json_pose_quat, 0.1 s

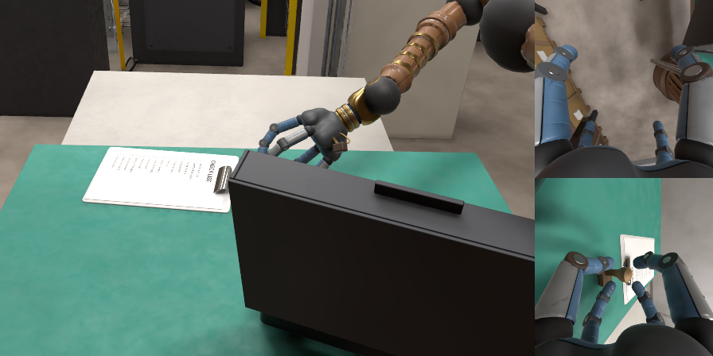R 788 -211 70, 82 20 -53, 47 -77 43, 53, tips 0 -36 179, 36 0 179, 0 36 179, -36 0 179. L 420 612 279, 10 -3 -99, 47 -88 7, 195, tips 0 110 179, 110 0 179, 0 -110 179, -110 0 179. Camera 885 917 814, -6 -82 -56, -100 4 5
{"right": {"position": [0.788, -0.211, 0.070], "rotation": [0.069, 0.811, 0.332, 0.477], "gripper": 0.053, "thumb": [0.000, -0.036, 0.179], "index": [0.036, 0.000, 0.179], "middle": [0.000, 0.036, 0.179], "ring": [-0.036, 0.000, 0.179]}, "left": {"position": [0.420, 0.612, 0.279], "rotation": [0.026, 0.968, 0.246, 0.044], "gripper": 0.195, "thumb": [0.000, 0.110, 0.179], "index": [0.110, 0.000, 0.179], "middle": [0.000, -0.110, 0.179], "ring": [-0.110, 0.000, 0.179]}}

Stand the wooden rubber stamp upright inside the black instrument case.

{"right": {"position": [0.789, -0.211, 0.070], "rotation": [0.034, 0.846, 0.282, 0.451], "gripper": 0.052}, "left": {"rotation": [0.026, 0.968, 0.245, 0.045]}}
